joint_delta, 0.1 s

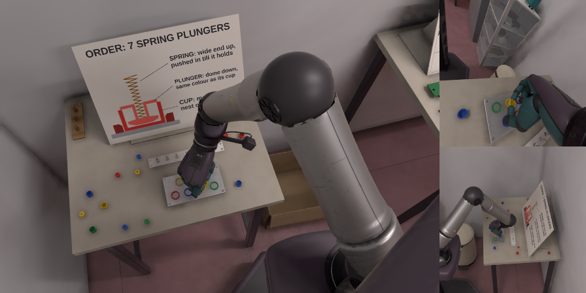R joints -37 46 -4 99 -137 -60 36, 337 301 33, 0 0 -100, -83 55 0, 7, tips 17 28 106, 19 55 108, 6 44 70, -9 41 63, -21 39 57. Torso joints 647. Base. Camera -7 271 898, 47 -3 -88, -10 -100 -2

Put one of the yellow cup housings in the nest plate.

R496503503499511508506499t500500500i500499499m500500500r500500500l500500500 B500500500
